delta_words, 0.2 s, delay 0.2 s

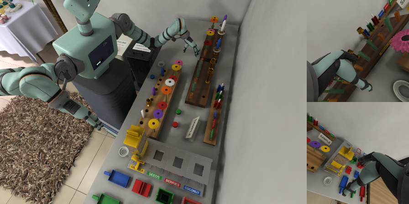R -266 506 262, 1 100 6, 84 2 -55, 81, tips 13 -10 103, 18 89 104, 3 90 105. L 198 763 882, 2 100 -1, -86 2 51, 77, tips 12 5 105, 18 -84 106, 3 -84 105. Base. Camera 898, -6 84 54, 100 7 0

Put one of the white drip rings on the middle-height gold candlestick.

R right 0t500500500i500500500 L left 67 down 57 away 1 tipleft 1 close 1t500499500i500501500m500501500 B500500500
